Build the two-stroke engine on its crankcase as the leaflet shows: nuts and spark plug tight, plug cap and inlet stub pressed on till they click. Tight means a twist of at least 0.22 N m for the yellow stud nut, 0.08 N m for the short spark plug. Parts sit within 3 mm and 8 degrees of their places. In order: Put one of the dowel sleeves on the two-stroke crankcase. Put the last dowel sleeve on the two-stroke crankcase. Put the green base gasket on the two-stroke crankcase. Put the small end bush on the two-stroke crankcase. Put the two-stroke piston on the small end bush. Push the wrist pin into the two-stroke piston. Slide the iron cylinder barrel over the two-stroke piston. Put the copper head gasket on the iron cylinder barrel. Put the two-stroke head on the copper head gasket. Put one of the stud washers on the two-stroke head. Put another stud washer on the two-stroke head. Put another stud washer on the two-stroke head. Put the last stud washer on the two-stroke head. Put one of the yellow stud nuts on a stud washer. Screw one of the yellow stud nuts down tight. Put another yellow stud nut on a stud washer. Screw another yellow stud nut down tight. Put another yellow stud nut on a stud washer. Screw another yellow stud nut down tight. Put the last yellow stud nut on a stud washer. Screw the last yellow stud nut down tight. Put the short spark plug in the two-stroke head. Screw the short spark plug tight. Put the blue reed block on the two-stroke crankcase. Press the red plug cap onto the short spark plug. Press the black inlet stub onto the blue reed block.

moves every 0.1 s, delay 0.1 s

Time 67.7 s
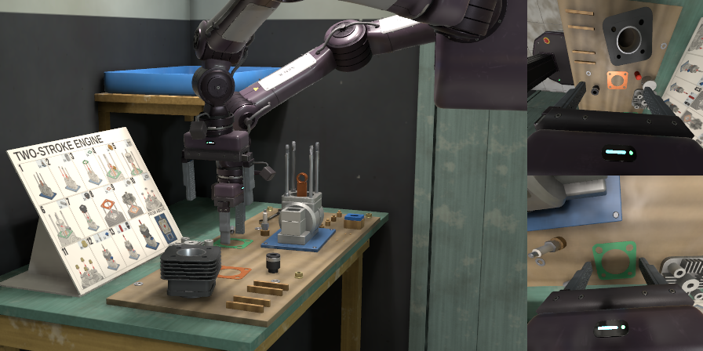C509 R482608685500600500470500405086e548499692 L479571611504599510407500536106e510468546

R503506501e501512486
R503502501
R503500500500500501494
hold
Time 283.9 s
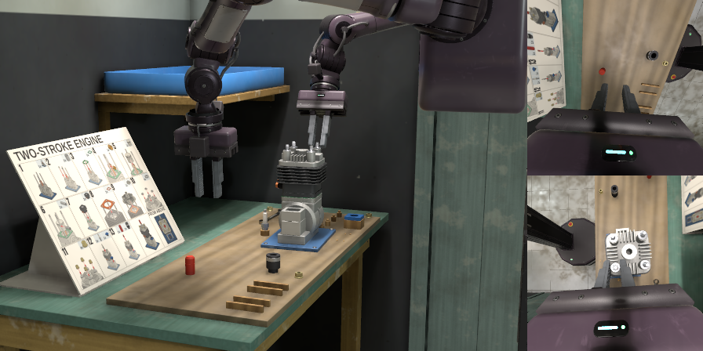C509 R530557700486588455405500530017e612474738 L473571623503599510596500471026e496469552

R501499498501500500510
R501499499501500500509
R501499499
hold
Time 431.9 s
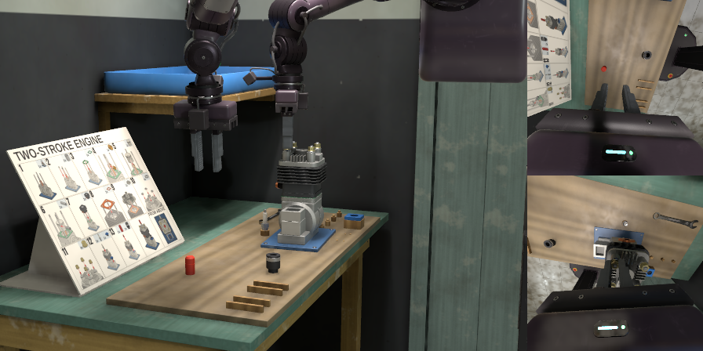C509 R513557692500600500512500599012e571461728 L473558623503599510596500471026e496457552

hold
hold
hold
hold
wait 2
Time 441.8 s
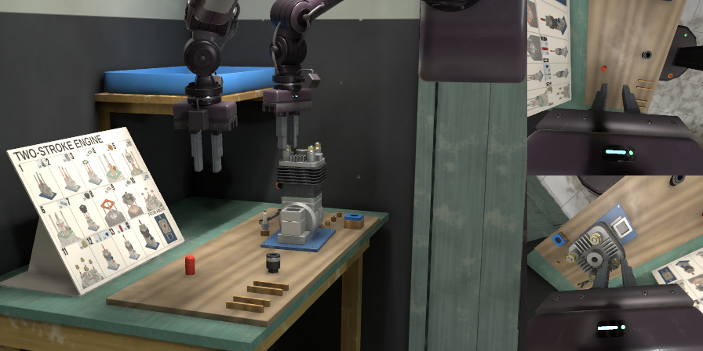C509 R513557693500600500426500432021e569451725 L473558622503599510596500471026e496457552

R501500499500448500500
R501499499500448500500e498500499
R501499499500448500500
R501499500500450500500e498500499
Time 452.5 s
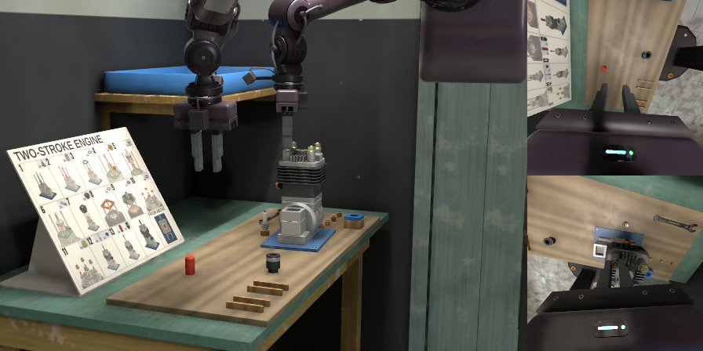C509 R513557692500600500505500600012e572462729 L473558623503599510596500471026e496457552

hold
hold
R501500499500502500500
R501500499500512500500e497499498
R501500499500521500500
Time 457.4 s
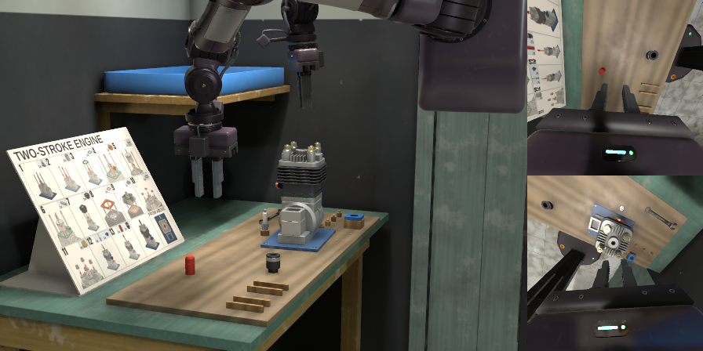C509 R523535698508600502482500598021e584445725 L473571622503599510596500471026e496470552

R513472503504466494500e501470477
R510476505505466495500e502475478
R507481508505465495500e501479480
R505487511505466495500e500485484
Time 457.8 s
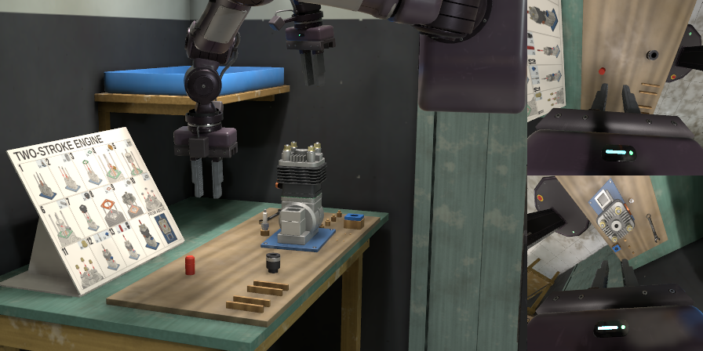C509 R529521700513598515430499571024e587431716 L473571622503599510596500471026e496470552

R501495514506466496500e500490489
R497501517506465497500
R494507520506466497500
R491513523507466498503
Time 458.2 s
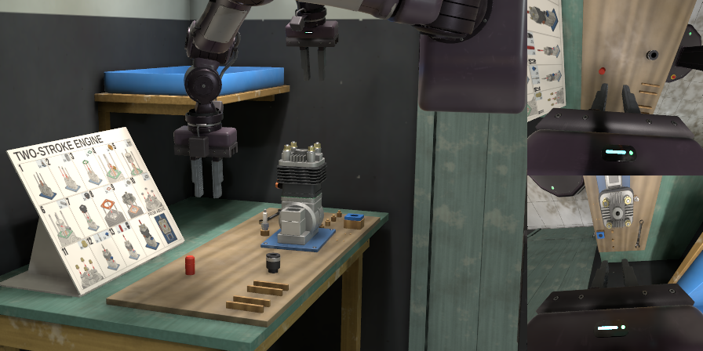C509 R528520707507595529403500525024e589426711 L473571622503599510596500471026e496470552

R489517524507466500500e501512514
R487520525507466501500e505522524
R486522525507465502500e510532532
R486522525506465503500e517541536
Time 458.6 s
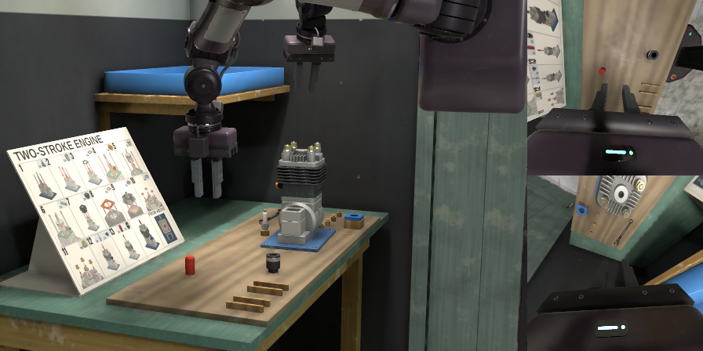C509 R522528718490592538404501473027e591431717 L473571622503599510596500471026e496470552

R486521524506466504500e525548537
R485521522505466505500e533554534
R485522518505465506500e539558527
R486522514504465507500e542560519
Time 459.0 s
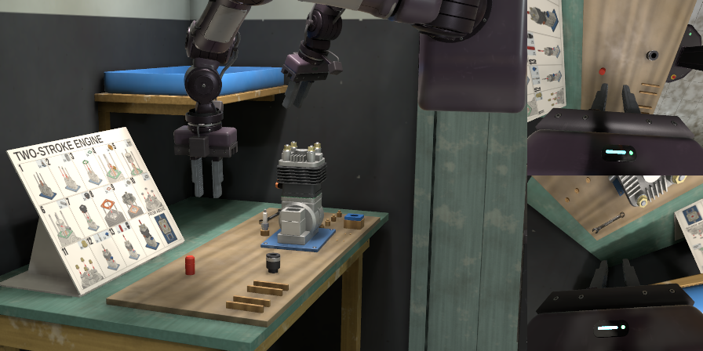C509 R515538729465588533431500427027e602452733 L473571623503599510596500471026e496469552

R487522509503466507500e539552510
R488523505503466507500e531542504
R488523498502466508500e521530501
R489523493501466508503e512517500
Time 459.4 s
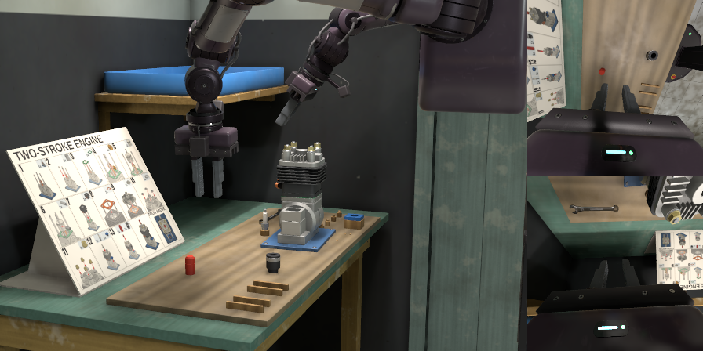C509 R509549732445582513478500403027e618474738 L473570623503599510596500471026e496470552

R489524486500465508500e501512500 Le499502503
R491525481499465508500
R493526477498466507500
R493524474497466507500
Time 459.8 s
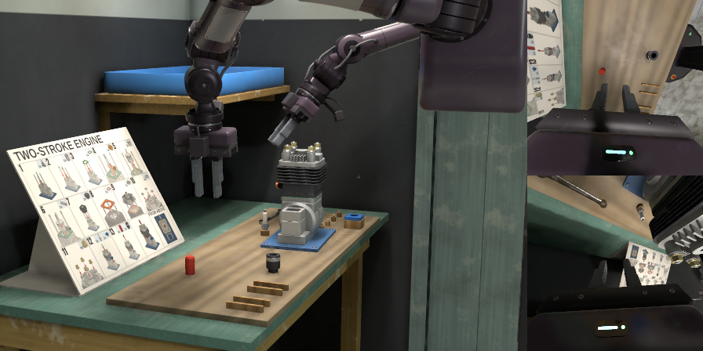C509 R505559727438577485524500403030e620480738 L473570623503599510596500471026e496470552

R494525472496465507500
R495526472495465506500
R496526473495466505500
R497526474495466504500
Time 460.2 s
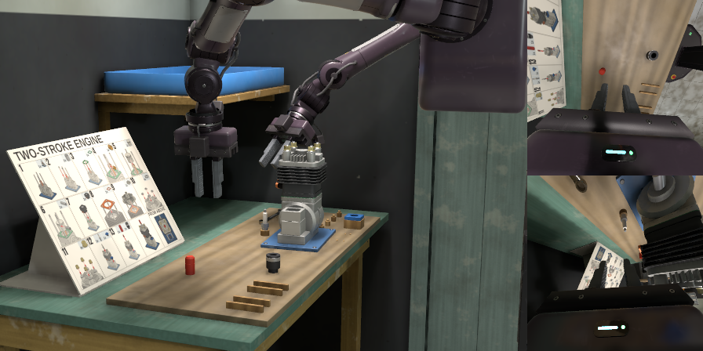C509 R501572714451568445575500434030e604482739 L473571623503599510596500471026e496470552

R498526474494466503500
R498525475494467502500
R499524481495476502500
R500523488497485501500
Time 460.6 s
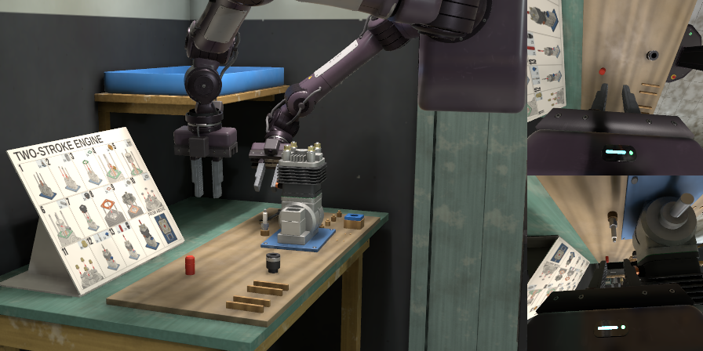C509 R500584704483560422598500478030e577488732 L473571623503599510596500471026e496470552

R502517494499493500500
R502509497
R502505500
R501503500
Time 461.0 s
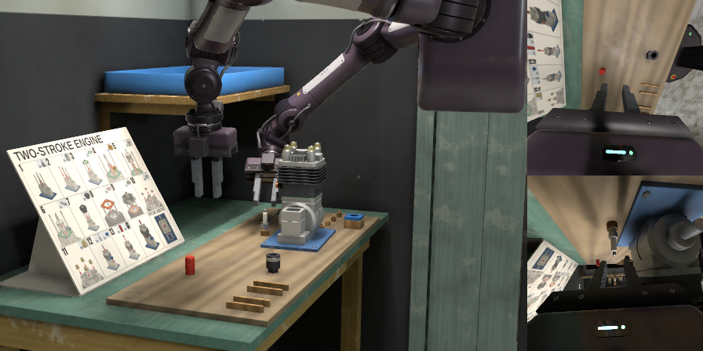C509 R500592702490559420599500488030e568496725 L473571623503599510596500471026e496470551

hold
hold
hold
hold
R501508498
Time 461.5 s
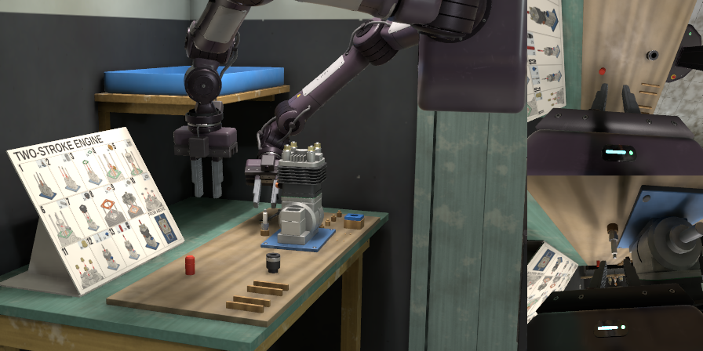C509 R500592702490559420599500488030e568497725 L473571623503599510596500471026e496470552

R501517498
R501521498
R501521499
R501517498
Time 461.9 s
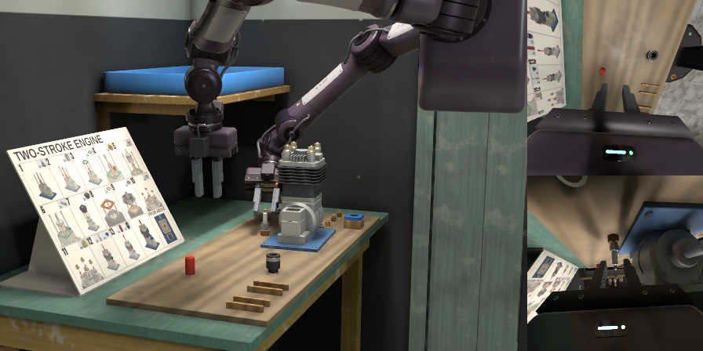C509 R500597702490559420599500488030e566503722 L473571623503599510596500471026e496470552

R502510498
R502504499
hold
hold
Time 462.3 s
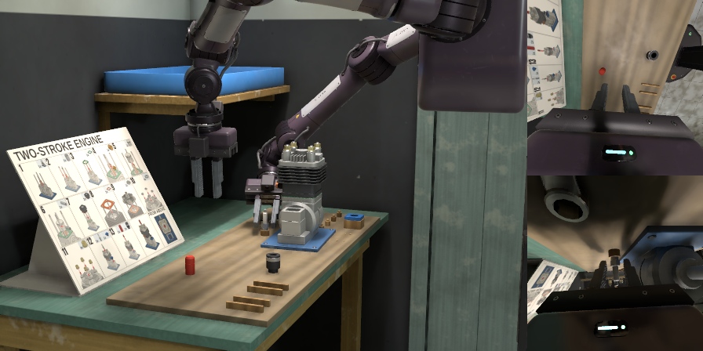C509 R500604702490559420599500488030e565508719 L473571623503599510596500471026e496470552

R501499499500500501494
hold
hold
hold
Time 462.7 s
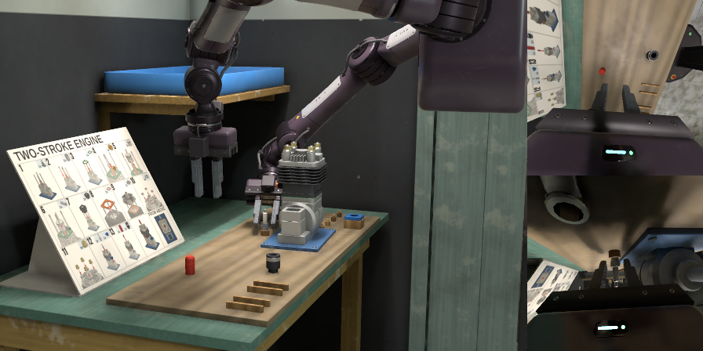C509 R500605702490558420599501488029e565509718 L473571623503599510596500471026e496470552

R501498498501500500494
hold
R501498499500500500494
hold
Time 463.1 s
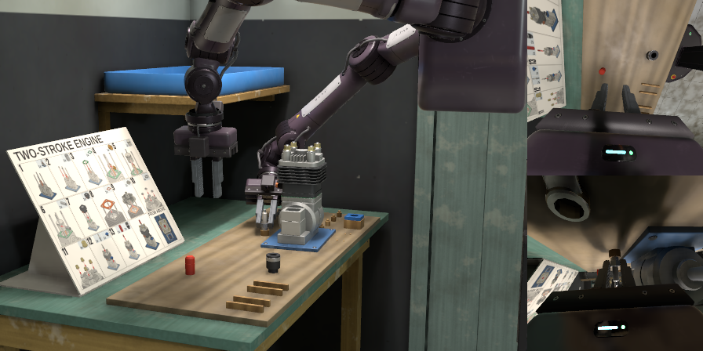C509 R500605702489559420599501488018e565508719 L473571623503599510596500471026e496470552

hold
hold
R502499498500500500494
R501496499
R501490499
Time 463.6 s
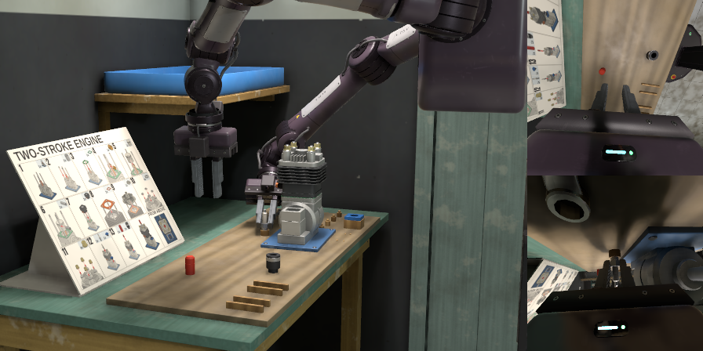C509 R500605702490559420599501488016e565508719 L473571623503599510596500471026e496470552

R501483499500500500504
R501476499
R502465502500503500500
R502453507501507500500
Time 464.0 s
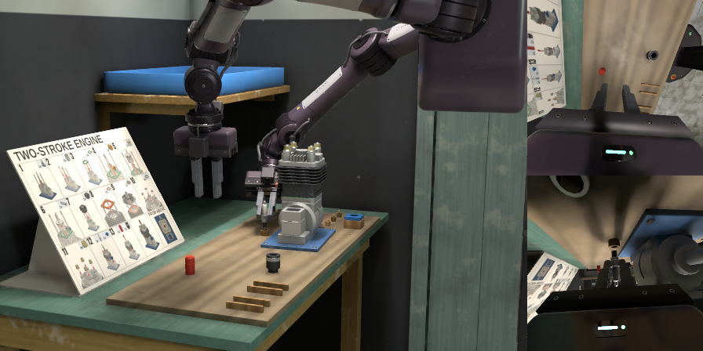C509 R500598702489559420599501487015e567502723 L473571623503599510596500471026e496470552

R501444511500511500500
R501441513499513500500
R502441512500513500500e538473517
R503441510500514500500
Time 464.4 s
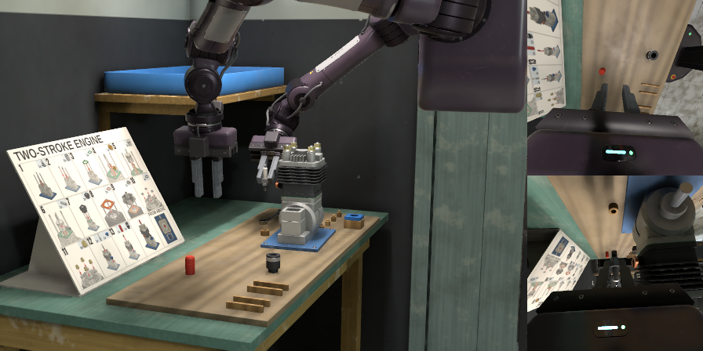C509 R500575707477559423596501472015e581484733 L473571623503599510596500471026e496470552

R509446506499514500500
R516453499499513500500e549495506
R523461491500513500500
R530469484500512499500
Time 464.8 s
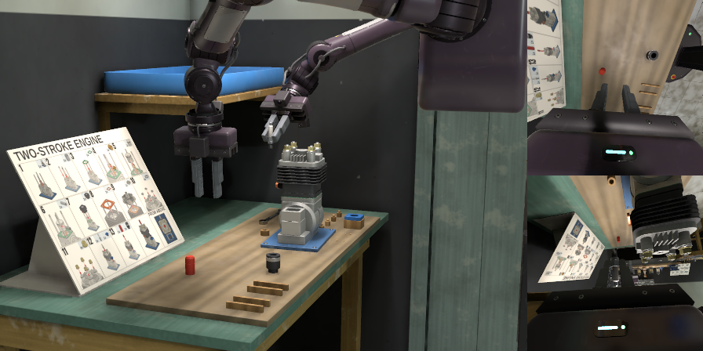C509 R504552710460559429588501452015e604477739 L473571623503599510596500471026e496470552

R532475481500511500500
R530480481500509500500
R524487482499508500500
R516496485499507500500
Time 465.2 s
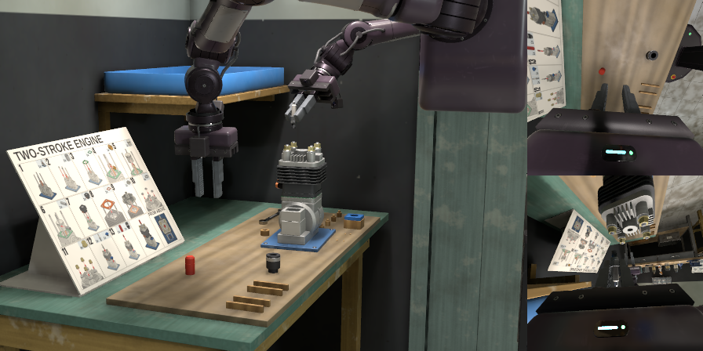C509 R517540703449559438577501437015e629482736 L473570623503599510596500471026e496470552

R508507487500506500500
R500516488500506500500
R497520491500505500500
R499519494500503500500
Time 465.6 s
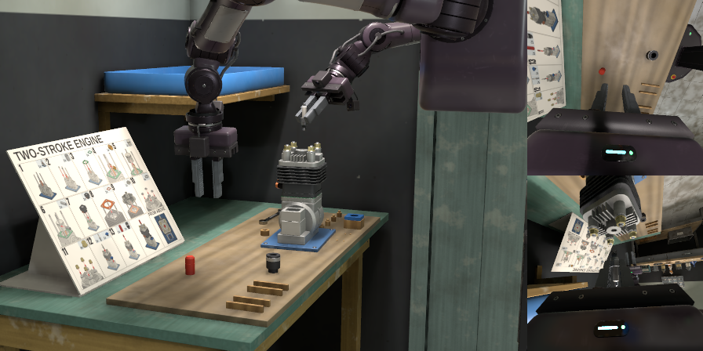C509 R521543697442559443570500429015e636484733 L473571623503599510596500471026e496470552

R500515497
R501510499
R501506499
R501503498
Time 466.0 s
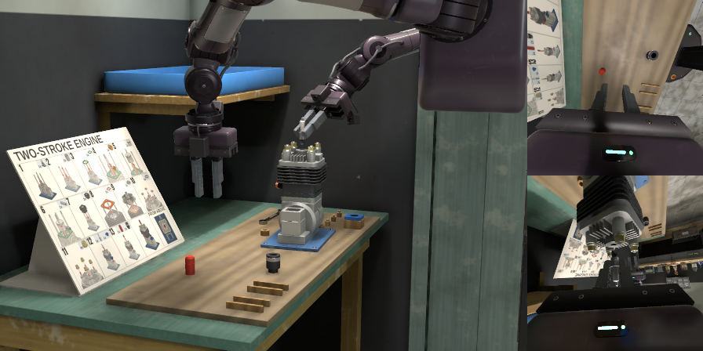C509 R520550696441559445568500427015e635484734 L473571623503599510596500471026e496470552

R501501498
hold
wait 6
R500501499
R500504499
